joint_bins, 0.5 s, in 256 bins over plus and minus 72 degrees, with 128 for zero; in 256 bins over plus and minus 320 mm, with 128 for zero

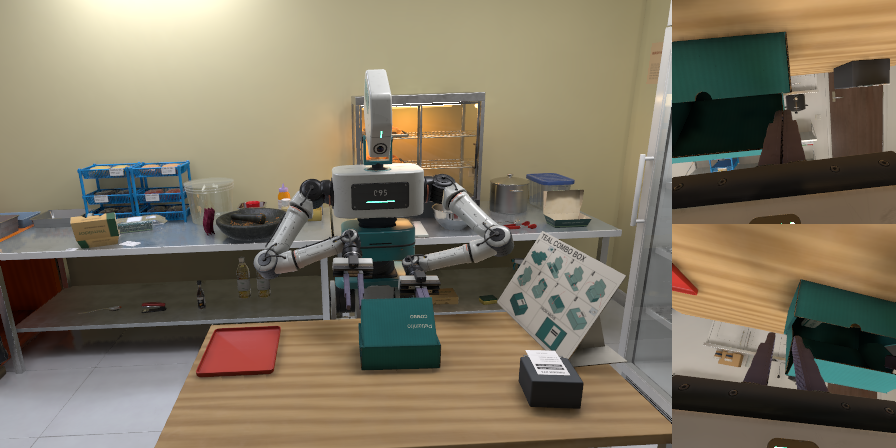R joints 37 35 -76 139 -13 -102 73, 438 -117 128, 85 -2 -53, -1 100 -6, 28. L joints 64 29 -117 123 -26 -102 114, 485 101 113, 98 1 -20, -2 100 -5, 1. Torso joints 392. Base. Camera 1769 -197 768, -96 2 -27, 3 100 -3

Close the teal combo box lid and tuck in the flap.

168 127 161 113 232 112 73 85 128 128 128 128 128 128 128 0 128 128 128 128
